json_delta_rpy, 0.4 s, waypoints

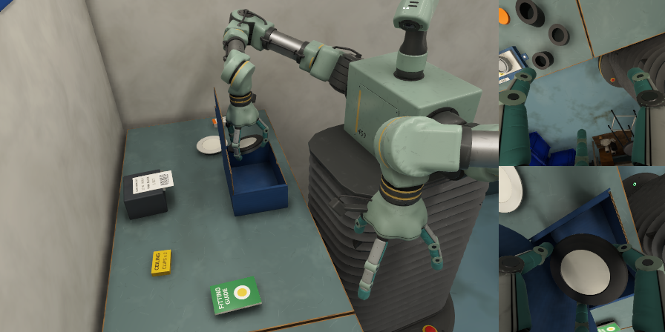R 370 -240 123, -1 -1 -100, -35 94 -1, 90, tips 0 -56 147, 44 24 146, -45 26 146. L 321 356 236, 0 0 -100, 0 -100 0, 142, tips 0 82 147, 71 -41 147, -71 -41 147. Base. Camera 669 717 796, -24 -76 -60, -93 35 -7

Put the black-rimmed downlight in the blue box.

{"right": {"position": {"x": 2.3, "y": 4.5, "z": -50.4}, "rotation": {"roll": 0.6, "pitch": -0.2, "yaw": -0.3}, "grip": 0.61, "thumb": {"thumb_x": 0.0, "thumb_y": 1.8, "thumb_z": 0.0}, "index": {"index_x": -1.5, "index_y": -0.8, "index_z": 0.1}, "middle": {"middle_x": 1.7, "middle_y": -0.6, "middle_z": 0.0}}, "left": {"position": {"x": -0.8, "y": -0.3, "z": 0.3}, "rotation": {"roll": 0.0, "pitch": -0.1, "yaw": 0.0}}, "base": {"forward": -0.1, "left": -0.1, "turn_left": 0.0}}
